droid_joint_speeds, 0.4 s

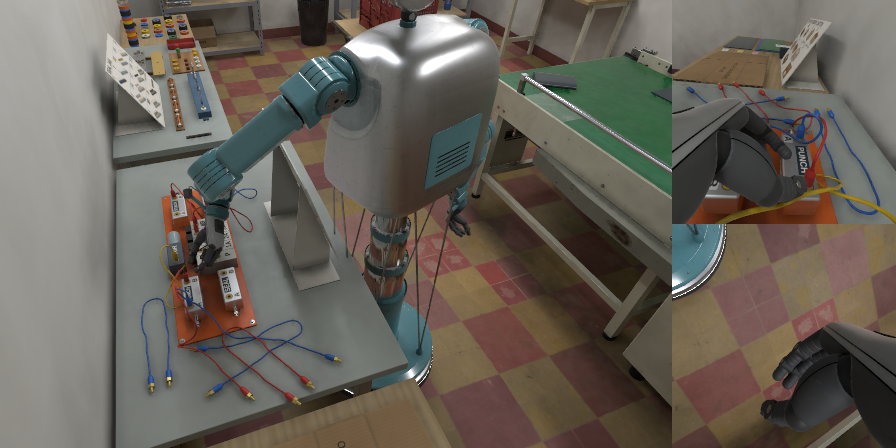R joints -14 15 -1 33 0 -23 1, -21 -415 603, -68 -22 -70, 73 -11 -67, 25, tips 15 27 124, 21 67 125, 4 67 126. L joints 19 61 -64 87 -137 106 48, 181 564 899, 1 73 -68, 100 -3 -1, 13, tips 15 -27 124, 15 -67 125, 7 -44 74. Torso joints 470. Base. Camera -698 800 1795, 57 -48 -67, -63 -78 2

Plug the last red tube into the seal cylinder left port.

[0.00, 0.00, 0.00, 0.00, 0.00, 0.00, 0.00, 0.74, 0.000, 0.000, 0.000, 0.000, 0.000, 0.000, 0.000, 0.000, 0.000, -0.10, 0.52, 0.04, 0.66, 0.21, -0.25, -0.37, 0.86, 0.000, 0.000, 0.000, 0.000, 0.000, 0.000, 0.000, 0.000, 0.000, 0.000, 0.000, 0.000, 0.000]
